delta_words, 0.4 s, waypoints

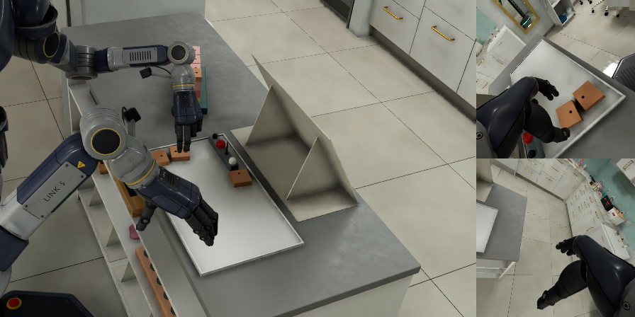R -35 790 779, 0 100 0, 100 0 0, 96, tips 15 -12 123, 21 106 124, 4 106 125, -13 107 122, -28 104 102. L -61 1086 1416, 0 100 0, -24 0 97, 66, tips 15 -6 124, 24 -87 126, 6 -87 126, -10 -40 66, -22 -39 59. Base. Camera 1151, 6 63 78, 100 -9 0

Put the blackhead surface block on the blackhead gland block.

R away 1 tipaway 0 L down 6 away 1 tipaway 0 close 1t500500500i500500500m500501499r500500500l500500499 B500500500
